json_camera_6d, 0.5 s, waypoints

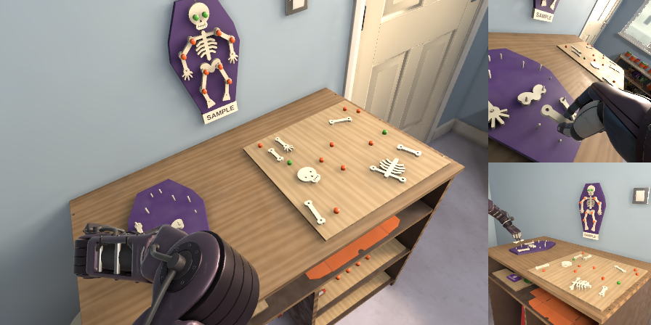R -178 196 647, -1 59 80, 75 -52 40, 4, tips 13 25 105, 13 47 106, 6 37 60, -9 34 53, -18 33 48. Base. Camera 640, -13 -71 -69
{"arm": {"position": [-0.178, 0.196, 0.647], "rotation": [-0.660, -0.609, 0.441, 0.751, -0.525, 0.400], "gripper": 0.004, "thumb": [0.013, 0.025, 0.105], "index": [0.013, 0.047, 0.106], "middle": [0.006, 0.037, 0.060], "ring": [-0.009, 0.034, 0.053], "little": [-0.018, 0.033, 0.048]}, "base": [0.000, 0.000, 0.000]}

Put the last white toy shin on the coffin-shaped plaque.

{"arm": {"position": [-0.180, 0.217, 0.658], "rotation": [-0.675, -0.584, 0.452, 0.737, -0.500, 0.455], "gripper": 0.000, "thumb": [0.013, 0.028, 0.104], "index": [0.014, 0.043, 0.105], "middle": [0.006, 0.037, 0.060], "ring": [-0.009, 0.034, 0.053], "little": [-0.017, 0.033, 0.048]}, "base": [0.000, 0.000, 0.000]}
